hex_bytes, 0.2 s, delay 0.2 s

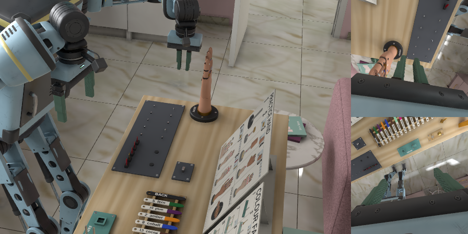R -212 671 1036, 0 100 0, -39 0 -92, 110. L 56 867 1598, -1 100 0, -98 -1 22, 18. Base. Camera 1100, 2 56 83, 100 -3 0

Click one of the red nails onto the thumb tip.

8008008008008008000009788FA972800800800D53800800800
